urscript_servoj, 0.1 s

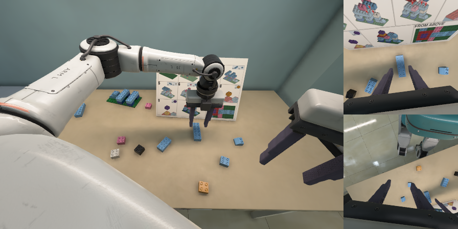R joints 107 37 -82 118 -69 99 -96, 349 -120 233, 0 0 -100, 0 100 0, 70. L joints 92 26 -99 86 -87 82 87, 506 115 69, 0 0 -100, 47 -88 0, 54. Torso joints 294. Base. Head 30 47. Camera 139 40 503, 60 34 -73, 50 -87 0
servoj([1.8711, 0.6434, -1.4363, 2.0554, -1.2076, 1.7281, -1.6836]) # right
rq_move(115) # right
servoj([1.6088, 0.4601, -1.7215, 1.4944, -1.5216, 1.4375, 1.5227]) # left
rq_move(147) # left
set_torso([0.294])
set_base([0.000, 0.000, 0.0000])
set_head([0.5243, 0.8127])

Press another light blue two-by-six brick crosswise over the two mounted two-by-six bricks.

servoj([1.6060, 0.4628, -1.7224, 1.4980, -1.5260, 1.4321, 1.5230]) # left
set_base([0.000, 0.000, -0.0004])
